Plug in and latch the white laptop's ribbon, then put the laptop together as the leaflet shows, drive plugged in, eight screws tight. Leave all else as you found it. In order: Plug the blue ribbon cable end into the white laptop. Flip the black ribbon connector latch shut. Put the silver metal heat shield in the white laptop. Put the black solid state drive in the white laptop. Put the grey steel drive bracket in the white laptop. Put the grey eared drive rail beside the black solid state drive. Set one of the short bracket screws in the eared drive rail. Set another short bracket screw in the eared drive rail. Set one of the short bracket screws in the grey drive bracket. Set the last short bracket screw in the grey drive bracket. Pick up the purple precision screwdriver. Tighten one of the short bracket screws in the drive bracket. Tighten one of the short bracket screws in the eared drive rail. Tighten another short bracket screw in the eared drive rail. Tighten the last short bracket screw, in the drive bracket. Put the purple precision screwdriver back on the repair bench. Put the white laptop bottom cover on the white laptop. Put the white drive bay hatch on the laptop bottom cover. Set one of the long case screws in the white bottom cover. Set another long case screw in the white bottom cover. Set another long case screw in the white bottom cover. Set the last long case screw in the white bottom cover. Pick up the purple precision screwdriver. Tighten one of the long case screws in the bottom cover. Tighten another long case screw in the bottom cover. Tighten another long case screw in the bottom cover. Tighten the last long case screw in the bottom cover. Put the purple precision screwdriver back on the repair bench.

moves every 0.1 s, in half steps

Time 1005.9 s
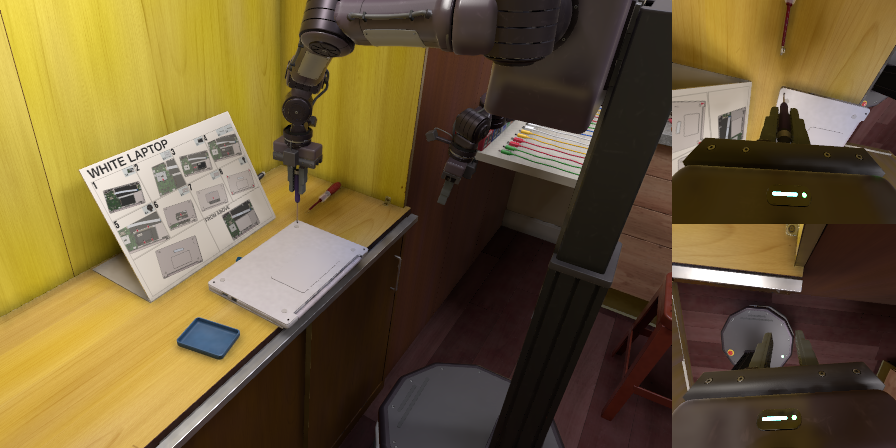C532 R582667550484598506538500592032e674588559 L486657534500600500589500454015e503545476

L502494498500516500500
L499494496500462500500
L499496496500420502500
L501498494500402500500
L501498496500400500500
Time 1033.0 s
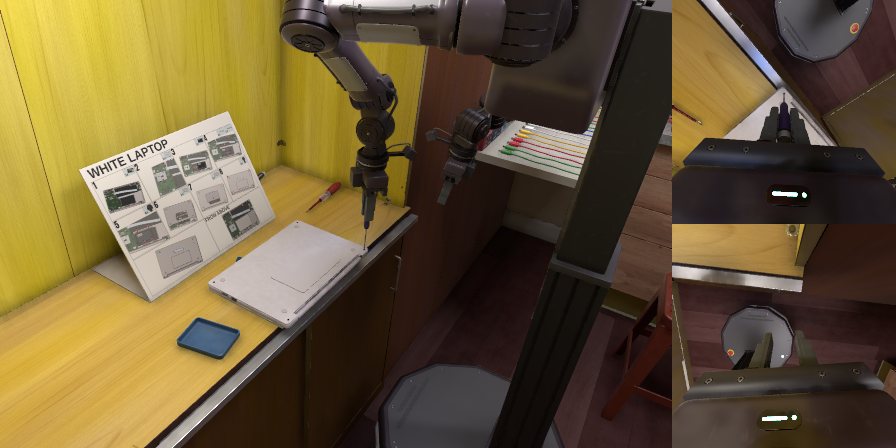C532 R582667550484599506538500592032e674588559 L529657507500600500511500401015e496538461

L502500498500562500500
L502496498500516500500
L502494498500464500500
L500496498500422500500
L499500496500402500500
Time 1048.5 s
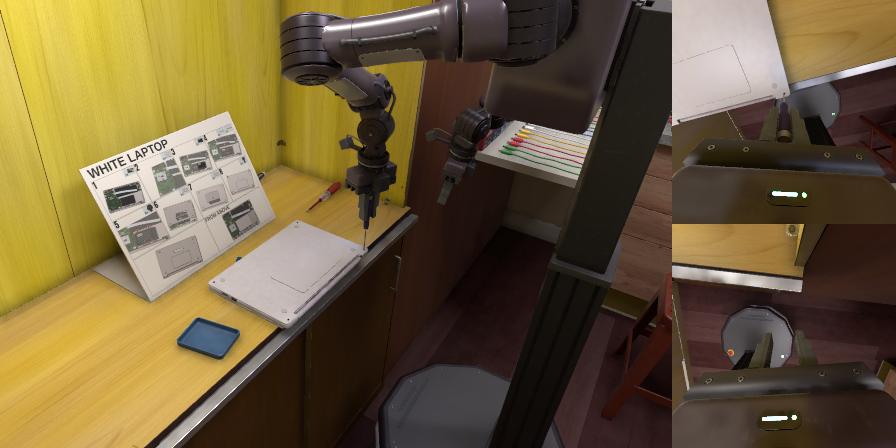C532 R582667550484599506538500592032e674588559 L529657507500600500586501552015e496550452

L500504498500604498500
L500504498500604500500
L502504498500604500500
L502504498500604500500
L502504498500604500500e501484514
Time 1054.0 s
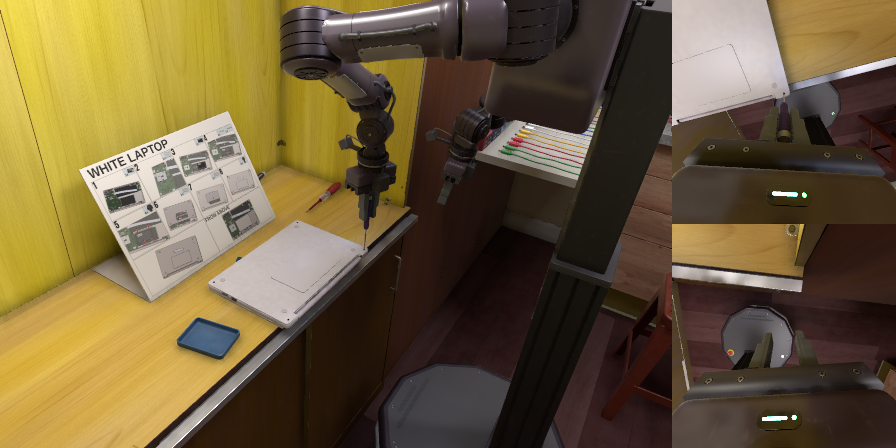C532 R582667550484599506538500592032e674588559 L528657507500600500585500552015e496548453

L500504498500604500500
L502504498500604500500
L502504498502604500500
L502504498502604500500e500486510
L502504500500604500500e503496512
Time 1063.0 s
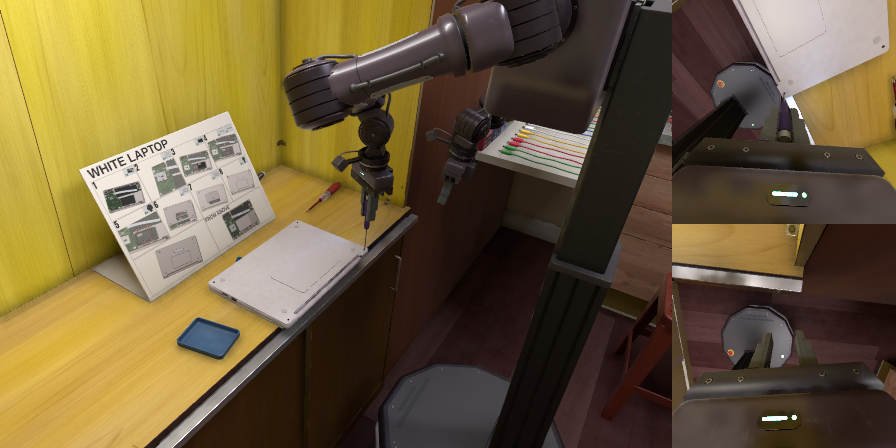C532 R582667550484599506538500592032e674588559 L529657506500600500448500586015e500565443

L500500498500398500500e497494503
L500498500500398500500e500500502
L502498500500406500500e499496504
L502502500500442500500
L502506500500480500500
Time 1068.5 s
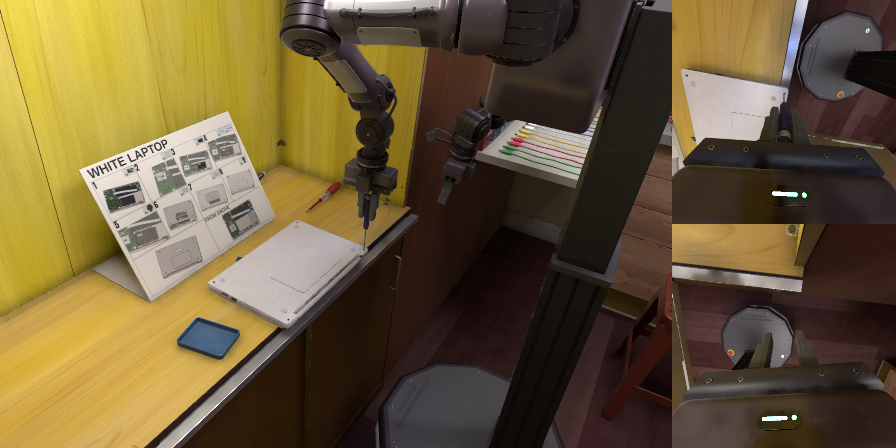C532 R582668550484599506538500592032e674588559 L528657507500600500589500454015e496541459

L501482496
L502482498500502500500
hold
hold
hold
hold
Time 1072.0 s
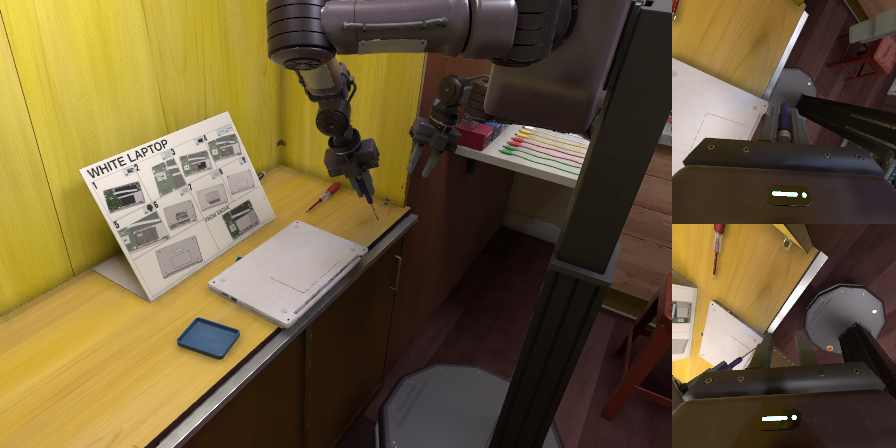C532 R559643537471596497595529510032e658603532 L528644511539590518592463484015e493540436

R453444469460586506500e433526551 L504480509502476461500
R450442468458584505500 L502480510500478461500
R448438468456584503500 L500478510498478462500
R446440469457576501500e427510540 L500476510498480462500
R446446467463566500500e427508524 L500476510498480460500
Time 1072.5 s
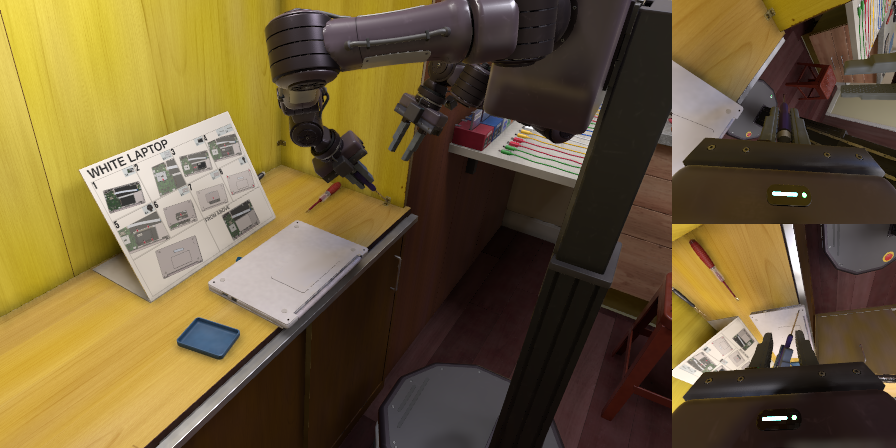C532 R544626528459590487563518425032e639607547 L527638514566569530571430504015e494546430

R453466469471550500500 L502476510496482462500
R462490477480532500500 L500476510494486464500
R474506483488516501500 L498474511496490470500
R486514493 L498476509497492478500
R496510499e503504467 L496480509497496488500
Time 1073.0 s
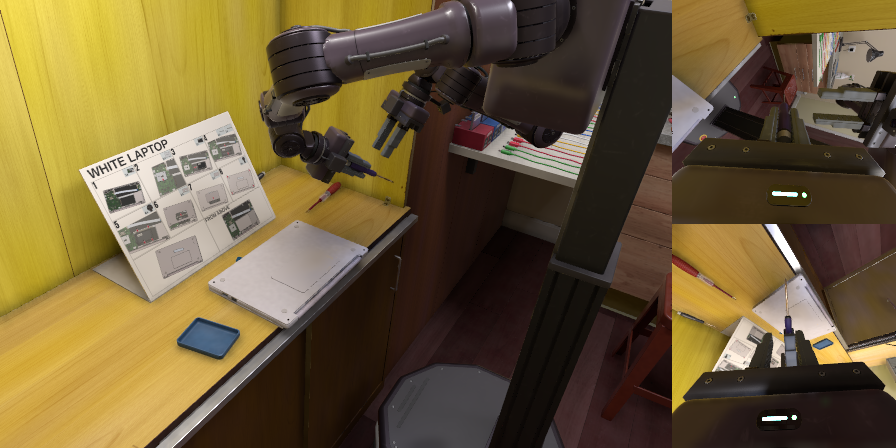C532 R533623522456588484540504409032e630609541 L526631517580548537546412515015e495551431

R502504500e503502483 L496482509
Re499500494 L498486509
hold
hold
hold
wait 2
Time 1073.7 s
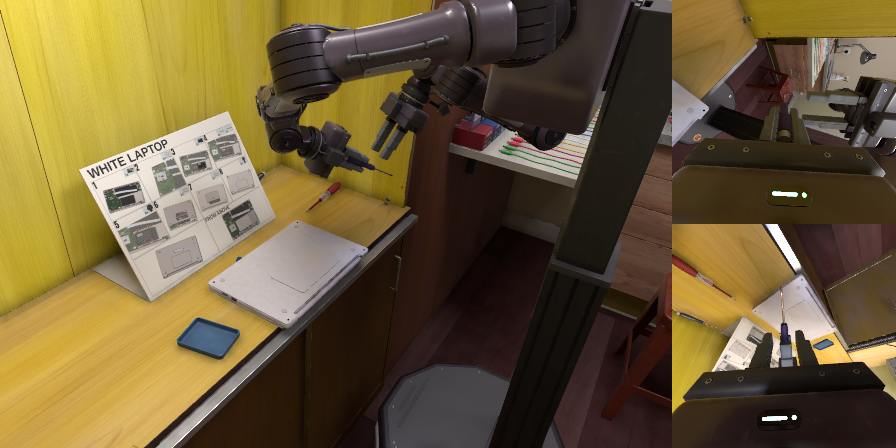C532 R533624522456588484541504409032e631609539 L525629518580547537544412516015e495550432

L504498501
hold
hold
R495514497
R489528494
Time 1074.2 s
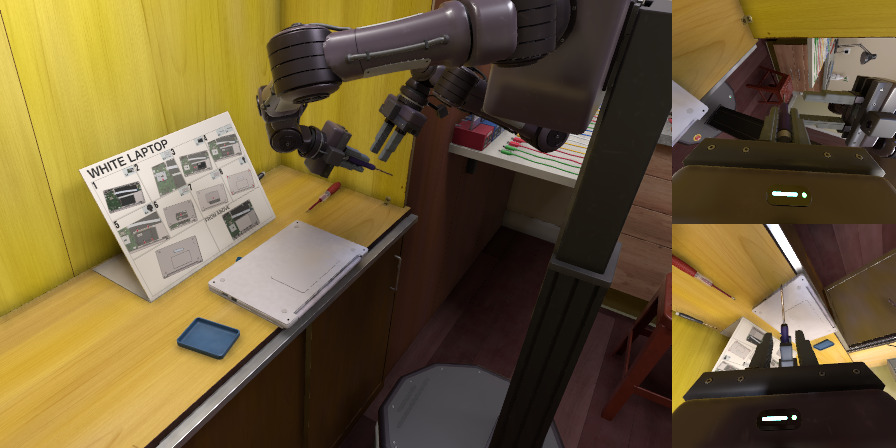C532 R533625522455588484541504409032e631609536 L525629519580547537544412516015e495550432

R486532493
R489528494
R491522496
R496516499 L504500501
R500508500
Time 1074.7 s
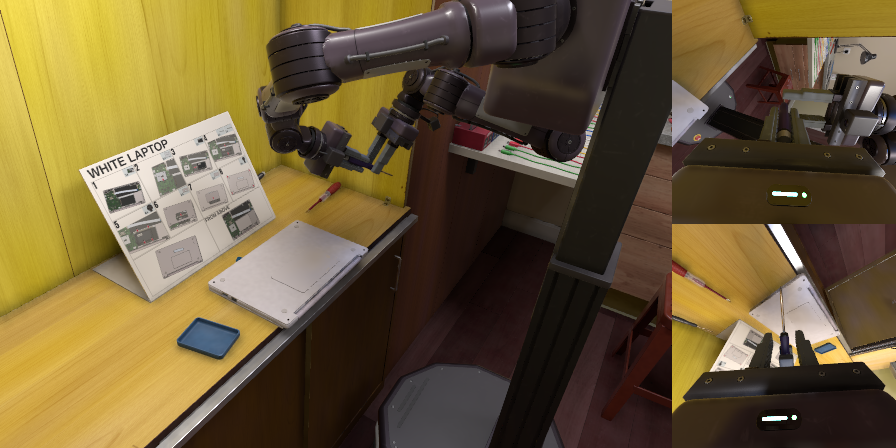C532 R529632520456588484541504409032e631607518 L525629518580547537544412516015e495550432

hold
R502498502
R502498502500500500491
hold
hold
R502498500500500500491
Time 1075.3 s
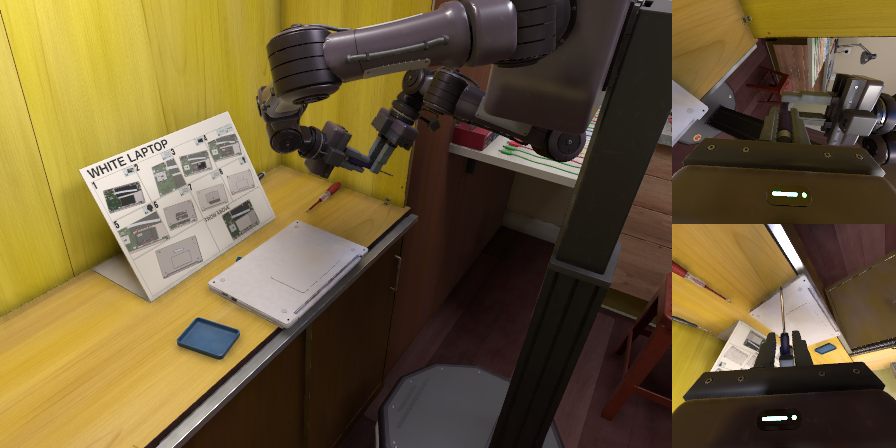C532 R529633521456588484541504409023e631607517 L525629519580547537544412516015e495550432

R502498500500500500491
R504498499500502500491
R504500501500502500494
hold
R502498502
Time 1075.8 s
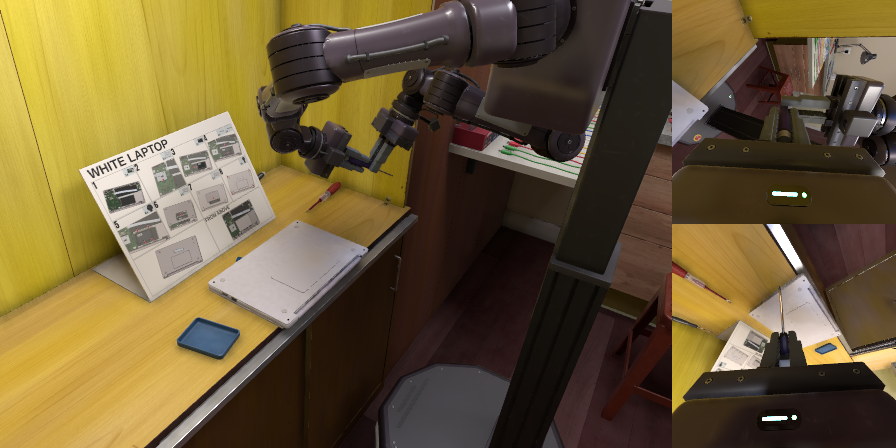C532 R529633520456588484540504409012e631607518 L525629519580547537544412515015e495550432

R502498502500500500495
hold
hold
L504498499500500500521
hold
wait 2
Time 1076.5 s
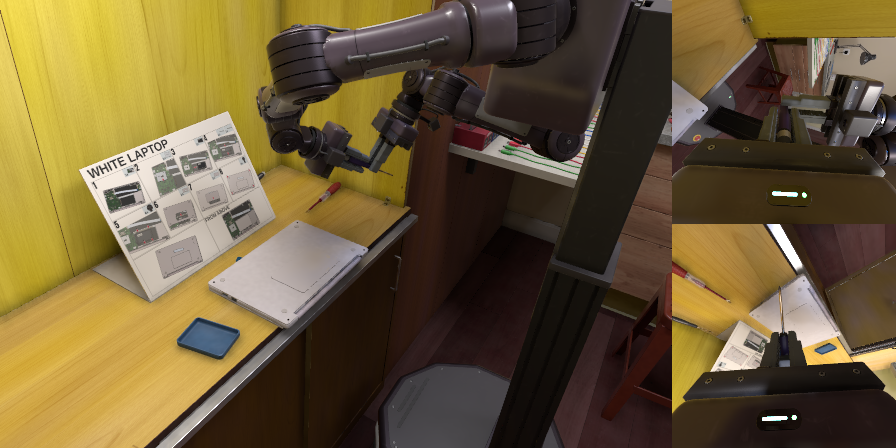C532 R529633521456588485540504409012e631608518 L526629518580547537544412516025e495550431

hold
hold
L500498500
L491492496
L479484490
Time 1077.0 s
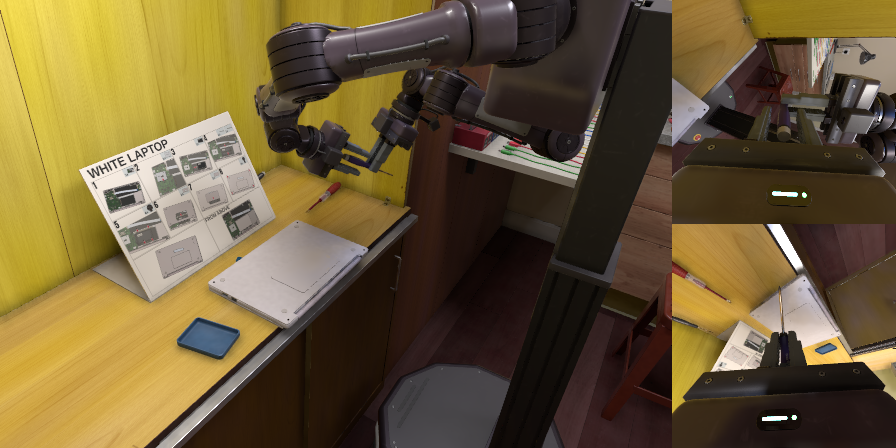C532 R529633521456588485540504409012e631608518 L524628518580546537544412516036e495550431

L466476483
L457472479
L455472479
L461474482
L473480487
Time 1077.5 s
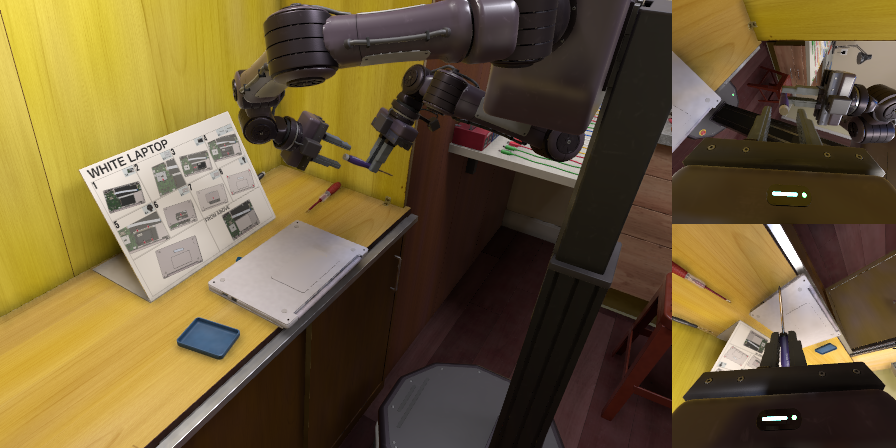C532 R529633520456588485540504409012e631607518 L512621512580546537544412516036e494544430

L484486491
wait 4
L502498502
hold
hold
hold
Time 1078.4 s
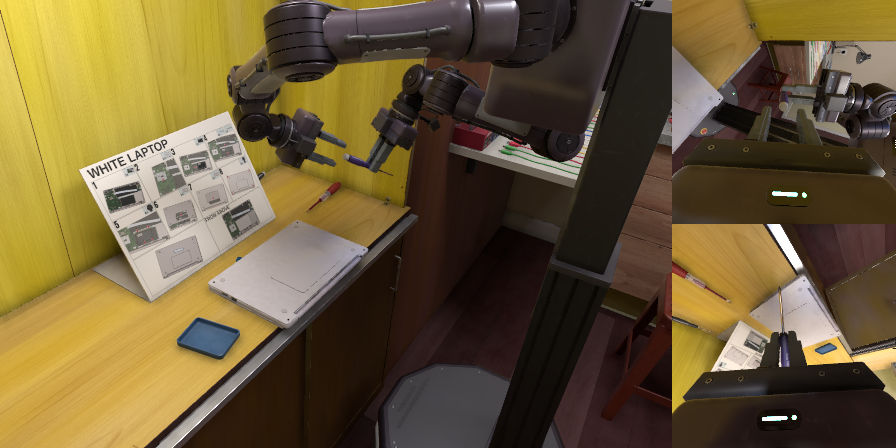C532 R529633521456588484540504409012e631607518 L510620512580546537544412516036e494542430

L514496491498500500500
L528494478492498500500
L543494462469490498500
L555492449444480496500
L560490444425472495500e508486459
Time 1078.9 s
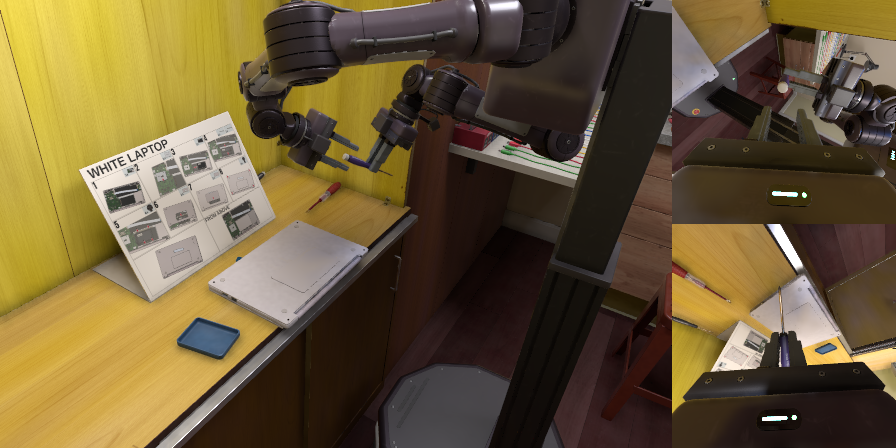C532 R529633520456588484540504409012e631607518 L518619504578553532540417539036e495541421

L558492445416466498500e504480472
L556494447412462500500
L554494448415458504500
L552492448422458508500
L553492450431460511500
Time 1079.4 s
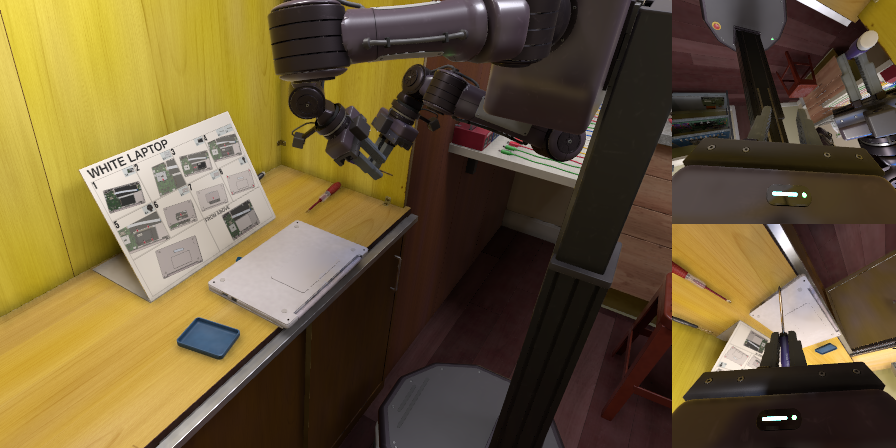C532 R529633521456588484540504409012e631607517 L533617489569572510515473595036e497538414

L546492455451470508500
L540492465469480507500
L530494475484490503500
L521496485
L513496493
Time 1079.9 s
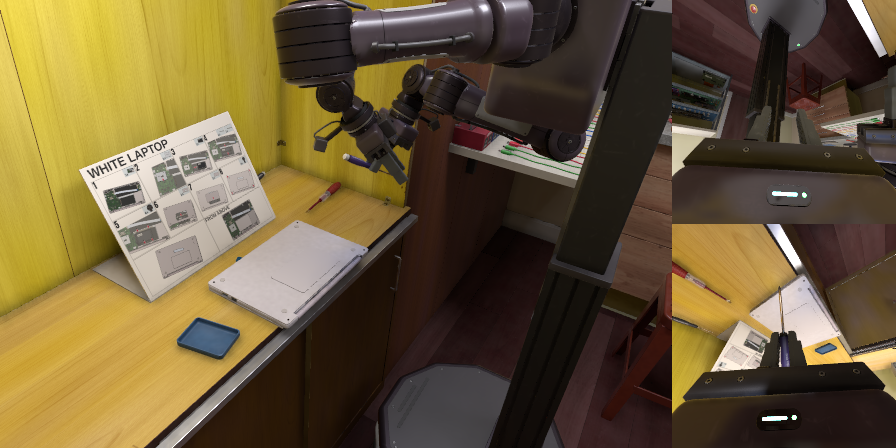C532 R529633520456588485540504409012e631607517 L542616480564577501499500600036e499538409

L506498499500500500500
hold
hold
B500501501
B504507509
B510520524
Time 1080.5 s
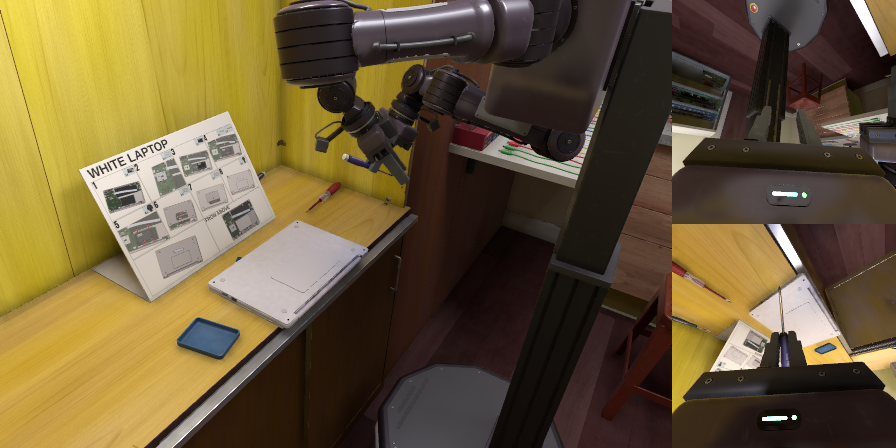C532 R528633520456588484541504409012e630607517 L542616479564577501498500600036e499538407

B515534540
B519543552
B521548557
B520547556
B517540547
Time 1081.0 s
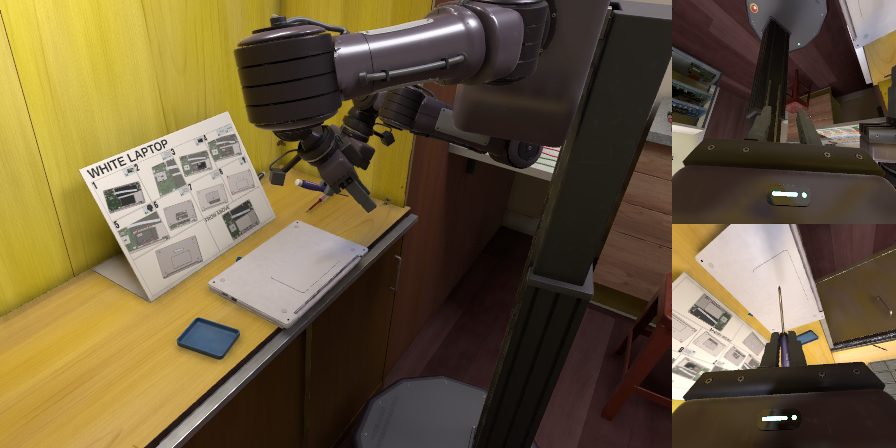C532 R500633487460589476557504418012e602607505 L521616450563576514479500598036e495537372

B513528535
B506514518
hold
hold
hold
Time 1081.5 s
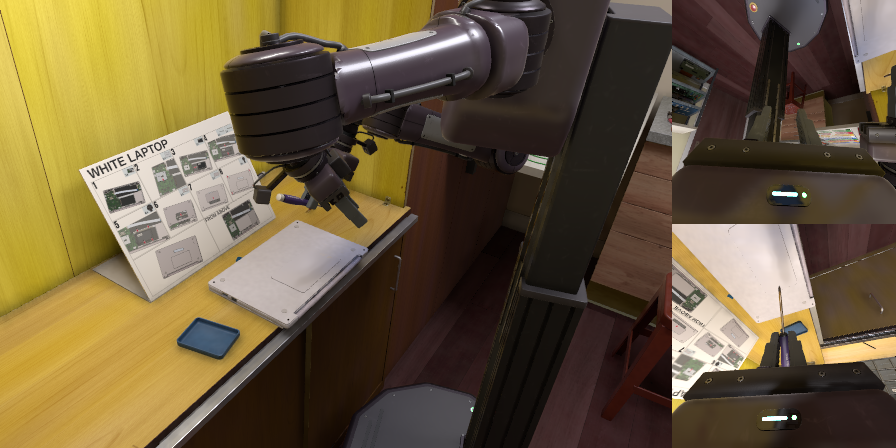C532 R495633476461588473563504422012e595607499 L518616440562577518473500596036e494538361

hold
hold
hold
hold
hold
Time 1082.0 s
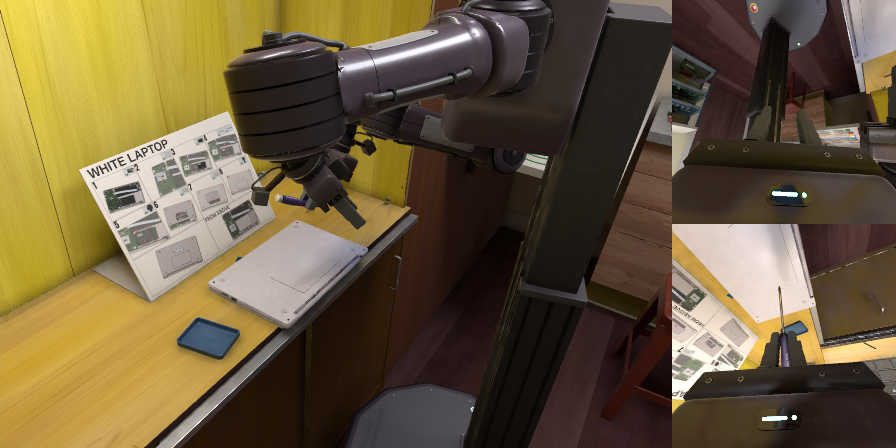C532 R494633475462589474563504422012e593607499 L517616439562577518472500596036e495538360

hold
hold
hold
hold
hold
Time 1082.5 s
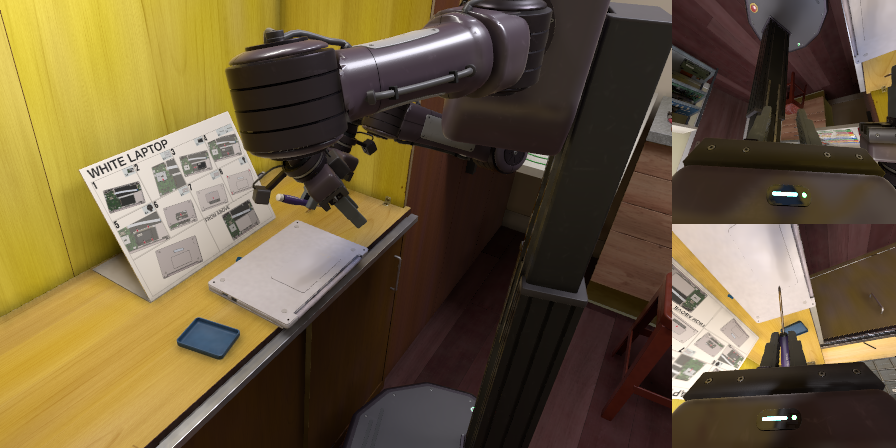C532 R494633475462588474563504422012e594607499 L518616440562577518473500596036e495538360

hold
hold
hold
hold
hold
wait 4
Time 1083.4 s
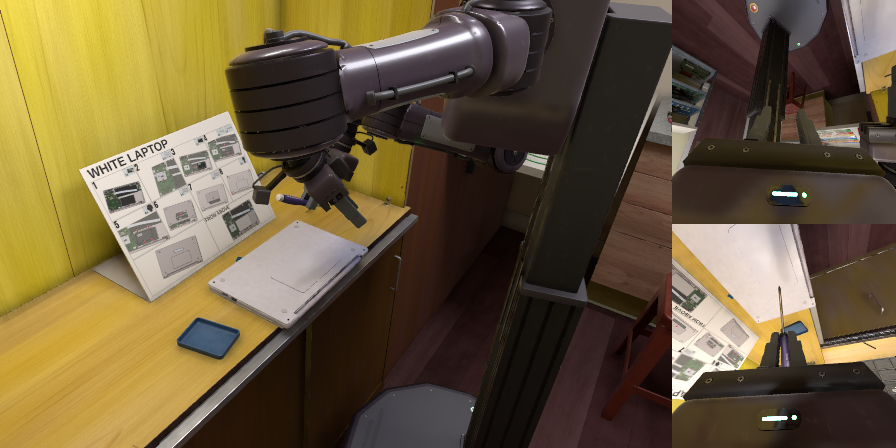C532 R494633475462588474563504422012e594607499 L518616440562577518473500596036e495538360

R502484502
R500470510
R496476540502498500500
R494492569503498497500
R492512586505496495500
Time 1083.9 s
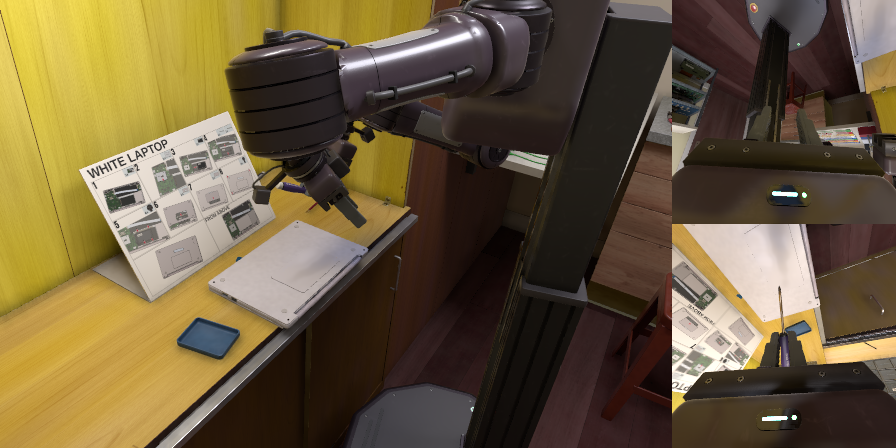C532 R493629483463589475563505423012e589609510 L518616440562577518473500596036e495538360

R490528596507496494500
R490534598509496494500
R490536598509494494500
R489536603509494494500
R489536603510494492500
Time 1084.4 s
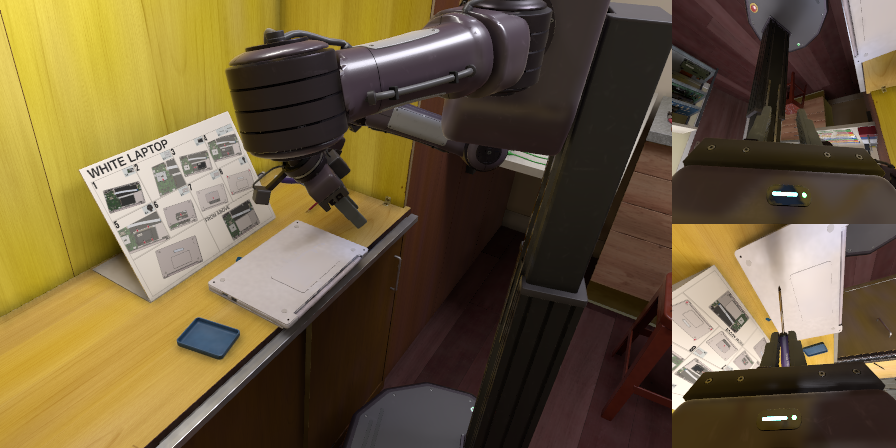C532 R490638510469593479568506427012e585609505 L518616439562577518473500596036e495538360

R491534600510494492500
R491534602510494492500
R491534600510494492500
R491534600510494492500
R491534600510492492500
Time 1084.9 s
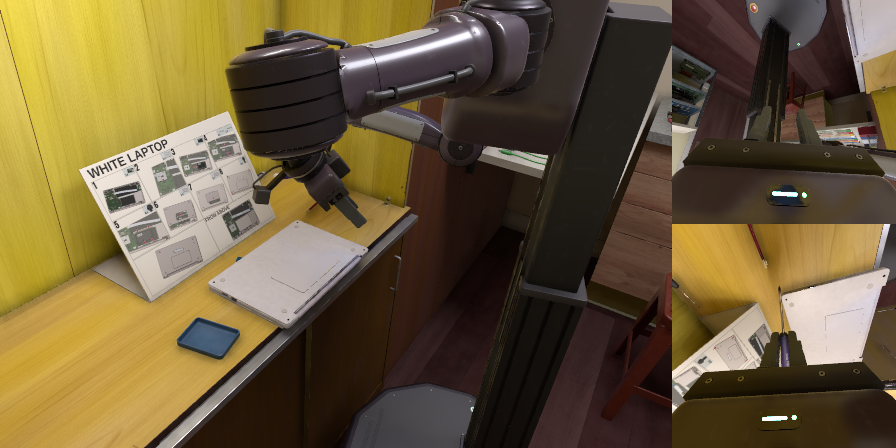C532 R487648537479597486573506432012e575608510 L518616440562577518473500596036e495538360

R491534600510492492500
R491534600510494492500
R489532601510494492500
R491532600510492492500
R491532600509492492500
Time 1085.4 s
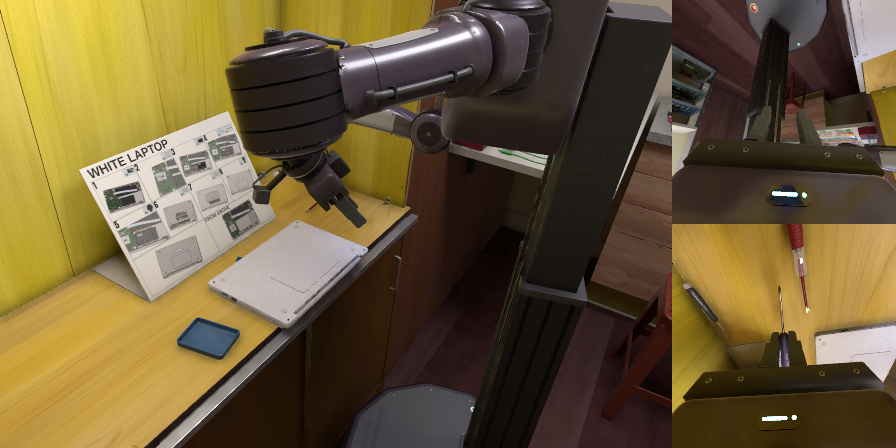C532 R483658565489599494578505438012e561605520 L518616440562577518473500596036e495537360

R491534600509494492500
R490538596509494494500
R492550586509496494500
R493562571507496494500
R497564544505496497500
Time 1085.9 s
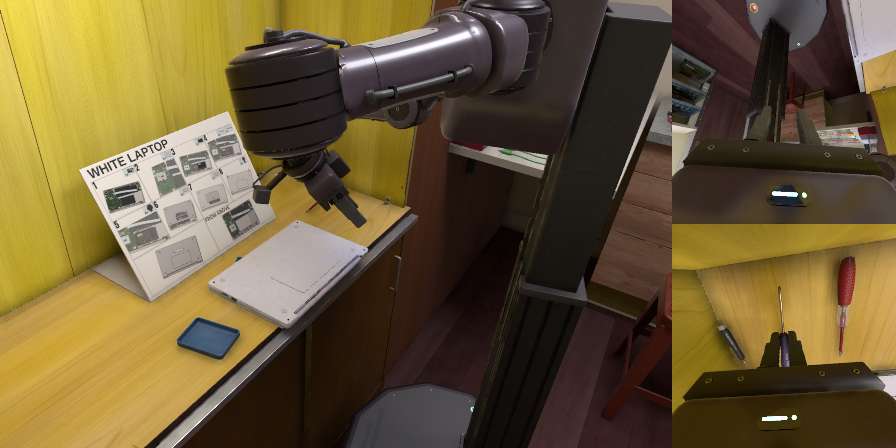C532 R481671589496600500581503442012e548597532 L518616440562577518473500596036e495537360

R500560520503496497500
R503548505
R502532502502500500500
R504522499
R503516497
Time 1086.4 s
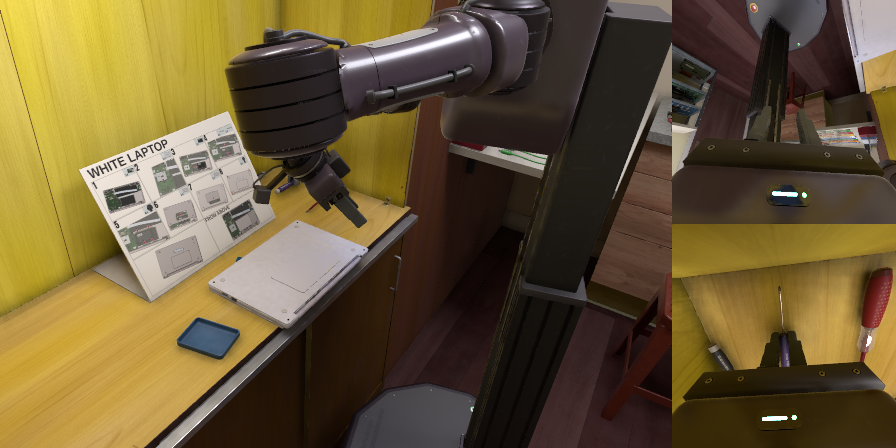C532 R480683592498600502583503444012e543592537 L518616440562577518473500596036e495537360

R503508497
hold
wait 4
R504500499500500500512
hold
hold
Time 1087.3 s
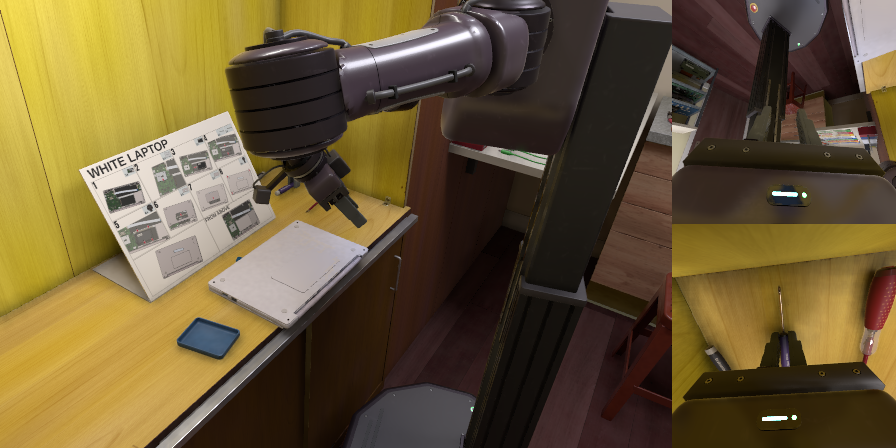C532 R480685592498600501583503444019e542591538 L518616440562577518473500596036e495537360

hold
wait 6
R503496497
hold
hold
hold
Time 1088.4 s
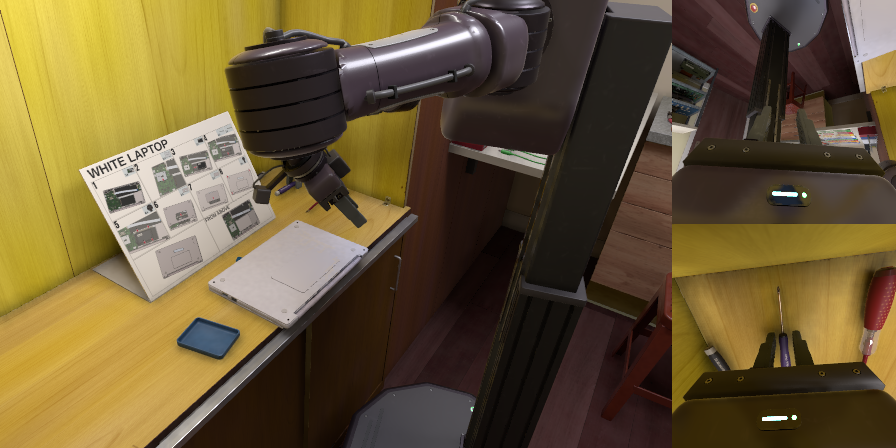C532 R480685592498600501583503444024e543591538 L518616440562577518473500596036e495537360

R502482500500500500516
R505462497
R518442490
R534432478
R558438463
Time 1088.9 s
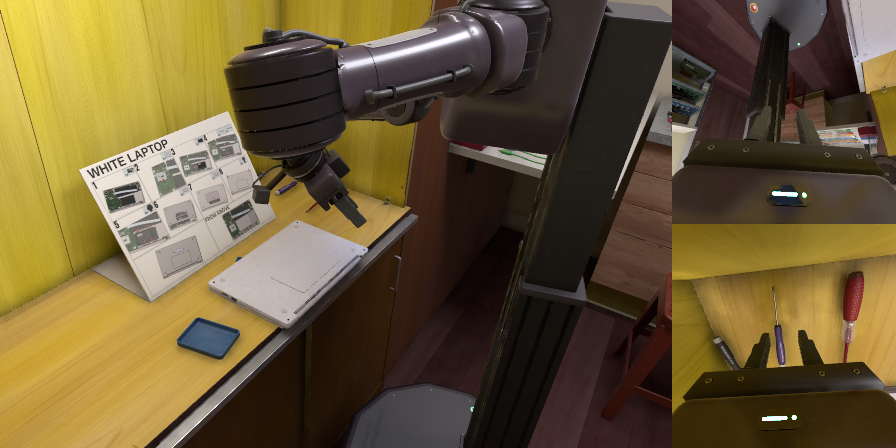C532 R484674590498600501582503444040e549598531 L518616440562577518473500596036e495537360

R577452449
R588462442
R588468440500500500500
R588470442
R590470442
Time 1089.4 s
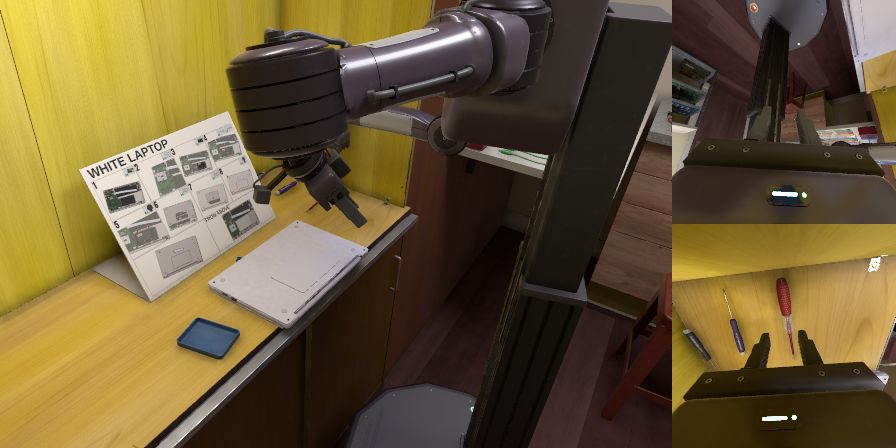C532 R506663575497600502583504444040e576608522 L518616440562577518473500596036e495538360

R590470444
R588470444
R584472445
R579476450e589484485
R565480460e570484485
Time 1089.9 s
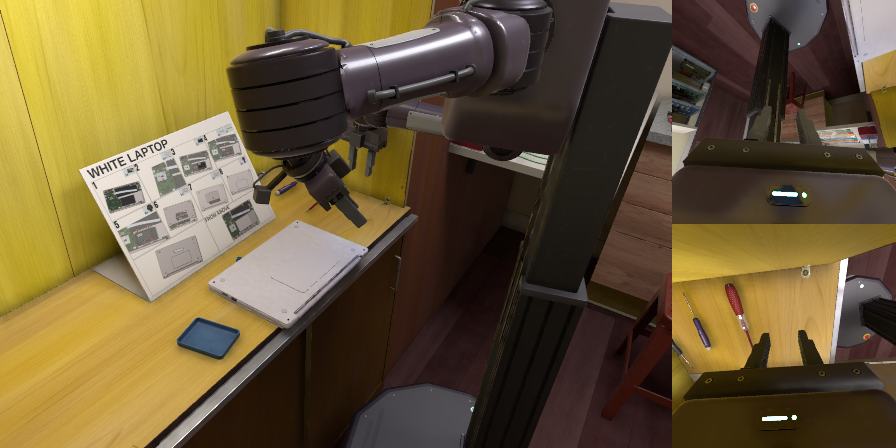C532 R528655560497600502583504444040e604607518 L518616440562577518473500596036e495538360

R549484469e551484491
R535488480e534488497
R524492487e522492497
R513498493
hold
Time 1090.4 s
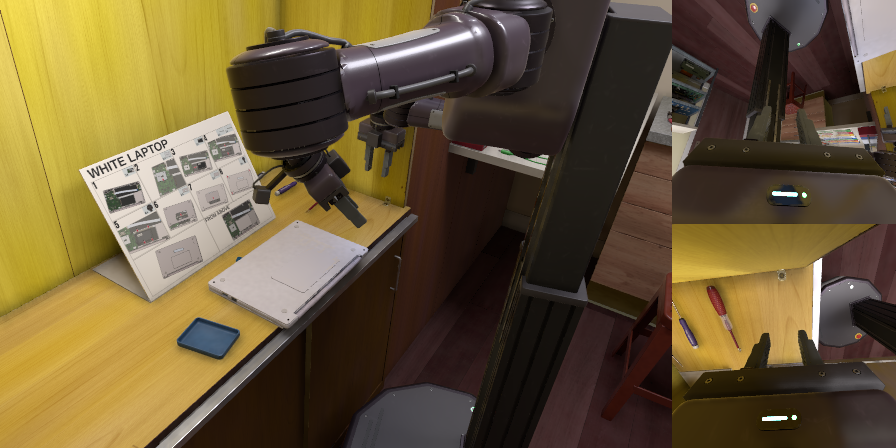C532 R537652554497600502582503444040e614604515 L518616440562577518473500596036e495538360

hold
hold
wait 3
R500500502
hold
hold
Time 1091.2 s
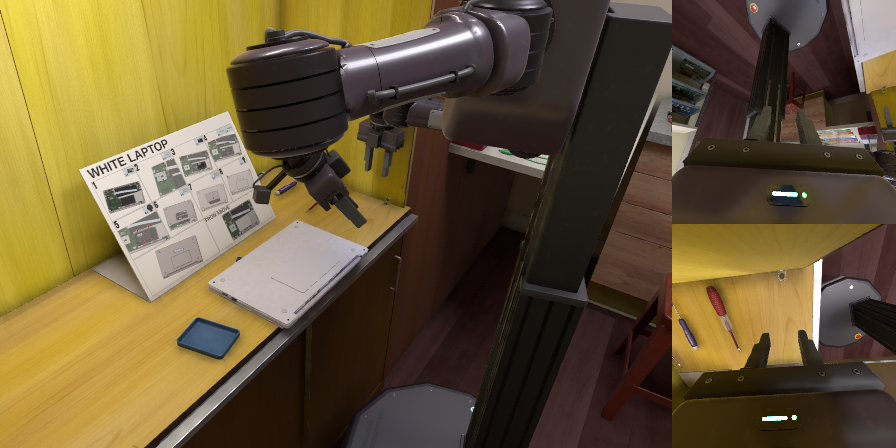C532 R536652554498600502583503444040e613604516 L518616440562577518473500596036e495538360

R502500500
hold
hold
hold
hold
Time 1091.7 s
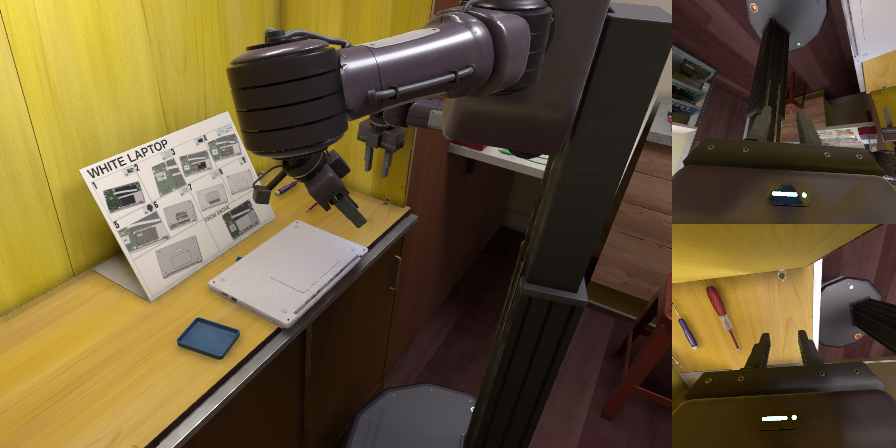C532 R536652554497600502583503444040e613604515 L518616440562577518473500596036e495538360

hold
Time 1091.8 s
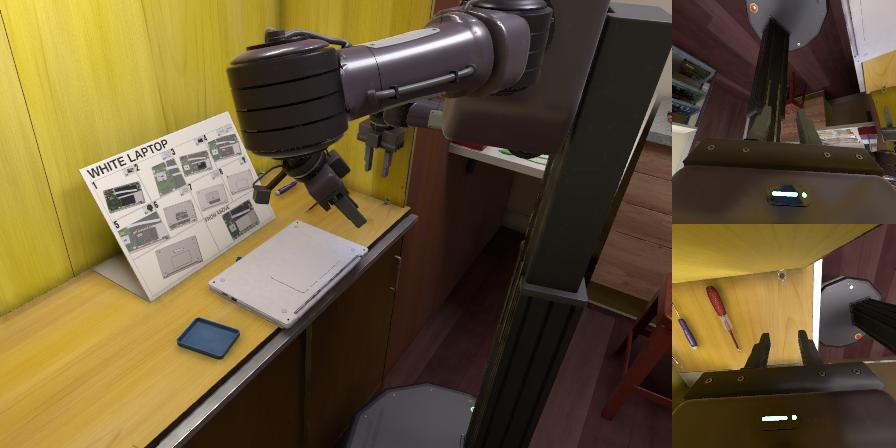C532 R536652554497600502583503444040e613604515 L518616440562577518473500596036e495538360

hold
hold
hold
hold
hold
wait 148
done
